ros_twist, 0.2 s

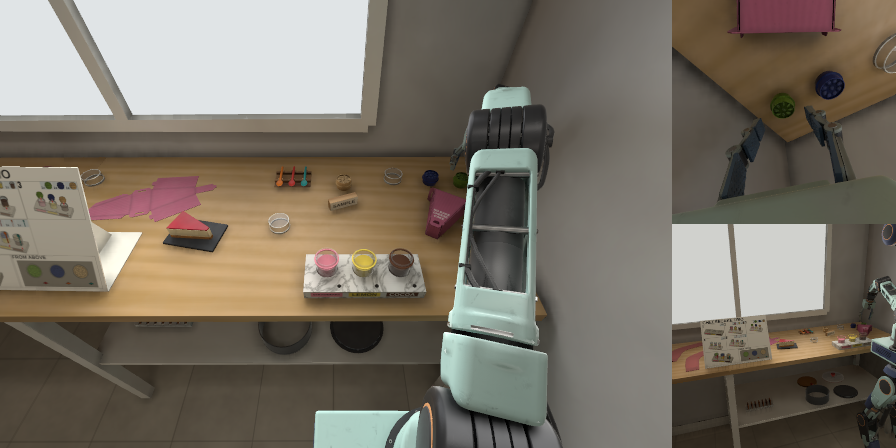R 769 -269 952, 39 -11 -92, 30 95 1, 72. Base. Camera -1 135 1535, 67 0 -74, 0 -100 0

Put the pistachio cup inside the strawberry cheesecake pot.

twist: {linear: {x: 0.000, y: 0.000, z: 0.000}, angular: {x: 0.00, y: 0.00, z: 0.00}}
gripper: {position: 0.072}
cmd_vel: {linear: {x: 0.000, y: 0.000}, angular: {z: 0.00}}
